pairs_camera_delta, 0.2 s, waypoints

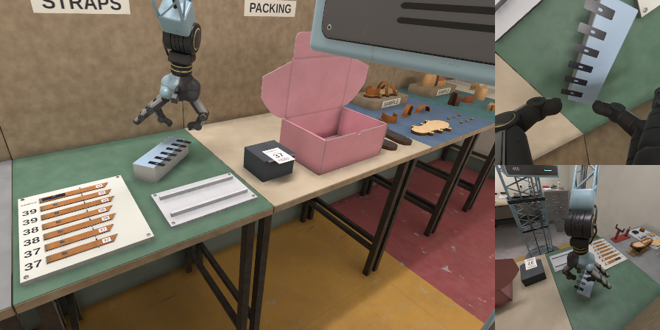R -216 -123 977, -15 80 58, -99 -17 -3, 47, tips 0 -36 158, 30 125 157, 0 34 160, -30 125 157. Base. Camera 496, 5 -87 -49

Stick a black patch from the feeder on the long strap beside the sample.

position x=+7 y=+10 z=+19 rotation rx=-4.5 ry=+9.9 rz=+3.3 grip=+1 thumb thumb_x=+0 thumb_y=+0 thumb_z=+0 index index_x=+0 index_y=+0 index_z=+0 middle middle_x=+0 middle_y=-1 middle_z=+0 ring ring_x=+0 ring_y=+0 ring_z=+0 | base forward=+0 left=+0 turn_left=+0.0
